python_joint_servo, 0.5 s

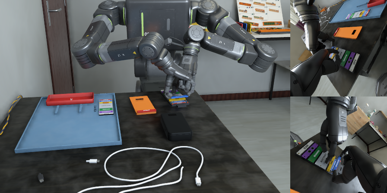R joints 77 11 -68 83 90 -75 -43, 465 87 778, -1 0 -100, -29 96 0, 33, tips 18 16 114, 14 84 113, 6 45 63, -10 43 56, -22 41 51. L joints 58 43 -63 142 35 -95 63, 371 103 769, -4 0 -100, -95 31 4, 0, tips 33 -77 94, 30 -114 119, 6 -41 64, -10 -37 59, -22 -37 55. Torso joints 169. Base. Camera 1502 31 1161, -94 -6 -35, -6 100 -1
right.servo_j([1.346, 0.197, -1.190, 1.441, 1.566, -1.308, -0.753])
right.gripper.move(0.033)
right.move_thumb(0.018, 0.016, 0.114)
right.move_index(0.014, 0.084, 0.113)
right.move_middle(0.006, 0.045, 0.063)
right.move_ring(-0.010, 0.043, 0.056)
right.move_little(-0.022, 0.041, 0.051)
left.servo_j([1.005, 0.754, -1.103, 2.476, 0.603, -1.655, 1.092])
left.gripper.move(0.000)
left.move_thumb(0.033, -0.077, 0.094)
left.move_index(0.030, -0.114, 0.119)
left.move_middle(0.006, -0.041, 0.064)
left.move_ring(-0.010, -0.037, 0.059)
left.move_little(-0.022, -0.037, 0.055)
torso.move(0.169)
base.move(0.000, 0.000, 0.000)

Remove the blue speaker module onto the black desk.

right.servo_j([1.434, 0.126, -1.119, 1.046, 1.657, -1.440, -1.097])
right.gripper.move(0.018)
right.move_thumb(0.019, 0.051, 0.097)
right.move_index(0.022, 0.043, 0.094)
right.move_middle(0.006, 0.045, 0.064)
right.move_ring(-0.011, 0.043, 0.057)
right.move_little(-0.021, 0.041, 0.051)
left.servo_j([1.040, 0.720, -1.093, 2.435, 0.705, -1.717, 1.075])
left.move_thumb(0.033, -0.078, 0.094)
left.move_index(0.025, -0.080, 0.127)
left.move_middle(0.006, -0.040, 0.065)
left.move_little(-0.022, -0.038, 0.055)
